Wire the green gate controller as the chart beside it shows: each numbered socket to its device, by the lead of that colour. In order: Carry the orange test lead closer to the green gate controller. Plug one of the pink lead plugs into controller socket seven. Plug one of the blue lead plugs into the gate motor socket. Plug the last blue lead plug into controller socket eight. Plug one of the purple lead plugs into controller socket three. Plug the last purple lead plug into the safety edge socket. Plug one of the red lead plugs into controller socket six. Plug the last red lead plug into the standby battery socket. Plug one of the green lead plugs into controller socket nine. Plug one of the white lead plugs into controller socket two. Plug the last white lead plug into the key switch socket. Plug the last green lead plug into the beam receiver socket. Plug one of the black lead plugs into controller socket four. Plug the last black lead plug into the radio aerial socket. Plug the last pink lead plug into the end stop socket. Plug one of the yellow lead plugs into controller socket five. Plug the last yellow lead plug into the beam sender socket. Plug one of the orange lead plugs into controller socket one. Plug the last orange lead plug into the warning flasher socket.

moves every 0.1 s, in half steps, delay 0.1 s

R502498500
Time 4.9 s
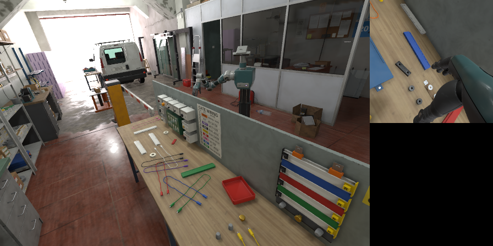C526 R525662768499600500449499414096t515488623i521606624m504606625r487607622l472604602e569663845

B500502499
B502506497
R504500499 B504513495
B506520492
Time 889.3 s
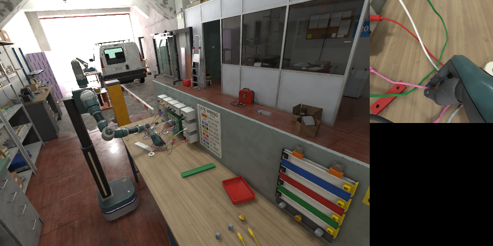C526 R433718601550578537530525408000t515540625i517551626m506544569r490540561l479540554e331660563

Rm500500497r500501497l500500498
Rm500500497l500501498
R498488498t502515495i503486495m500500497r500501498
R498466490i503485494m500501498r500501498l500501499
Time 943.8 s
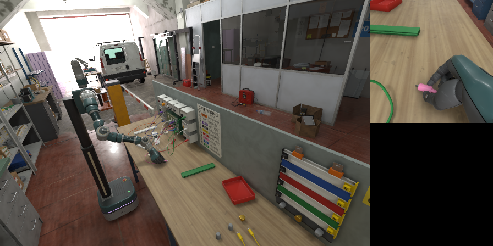C526 R437722543558580513519502402002t515534624i516559625m507544572r490540564l479540558e328652551

Rm500500497r500500497
Rm500500497r500500497l500500498
R496496503t501512496i502488496m500500497r500500497l500500498
R496476503t501513495i502487495m500500497l500500498
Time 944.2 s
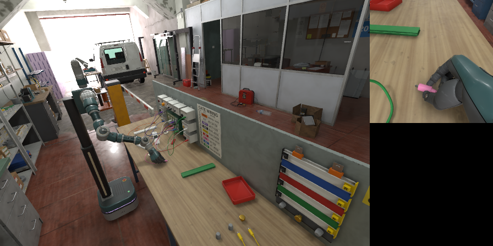C526 R437722543558580513519502402002t516535624i516559626m507544569r490540561l479540555e328652551

R496448503504502499500t500512496i501489496m500500497r500501497l500501498e499472470
R500418510514506498500t500507498i500493498m500500497l500501498e497456458
R502402520528510497500i501494498
R506400531540514497500t501508498i501492498m500501498r499501499l500501499
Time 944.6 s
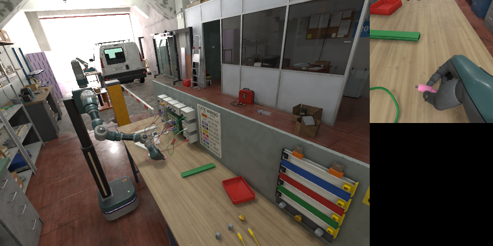C526 R437713544559579515517506402002t515535624i516559625m507544565r490541557l479541552e327647546

R507404537546514498500t502510497i502490497
R510406543550514497500t502511496i501489496r500502499l500501499e503472481
R510408547550510497500t502513496i502488496e505476485
R510410555551504499500t502514495i502487495r500501499e506482491
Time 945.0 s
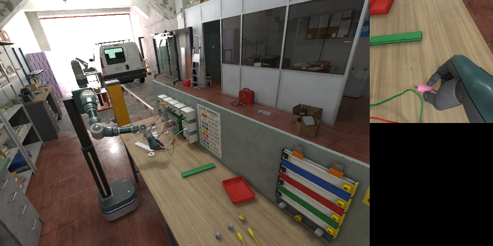C526 R439693552563571532507536407002t515535624i516559626m507545563r490542556l478542551e327640540

R509412559547496502500e509486496
R509414563545490502500e514488501
R510418567543484500500e519490505
R511420571541482501500
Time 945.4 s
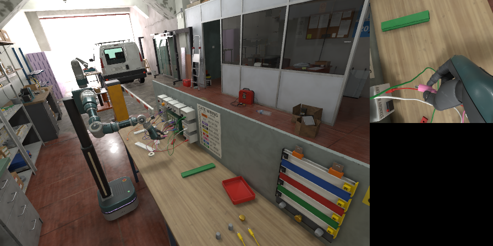C526 R442674565562556555508566425002t515535624i516559625m507545563r490543556l478542551e329636539

R511422573537480503500
R514426577533476504500
R520432580529472505500
R529446580519470507500
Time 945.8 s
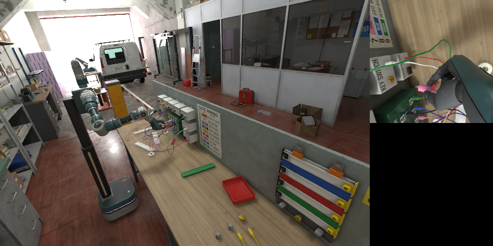C526 R444658581551540576515583447002t515535624i516559625m507545563r490543556l478542551e335635541

R534458577511468506500t502511496i501489496
R540472574503468506500t502510497i501490497
R543482570499470506500t502505499i501495499
R545490561497476507500m500500501r500500501l500500501
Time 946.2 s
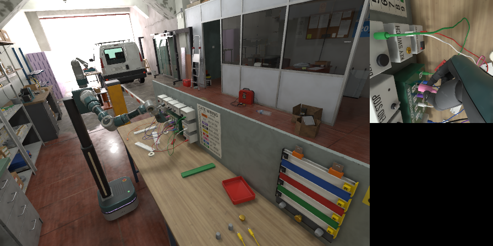C526 R451649597531534589521589459002t515535624i516559625m507545563r490543556l478542551e350631552

R544498551497482507500i501494498m500499501
R533504535497488505500r500500502l501499501
R520504521498494502500
R506500509t501506498m500500501
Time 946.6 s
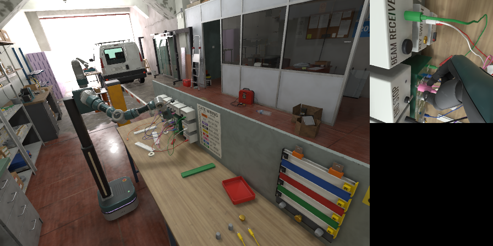C526 R460649608516536592522589461002t516534624i516559626m507544564r490543557l478542552e363626568

hold
hold
R496498501l500500501
R498498502498500500500
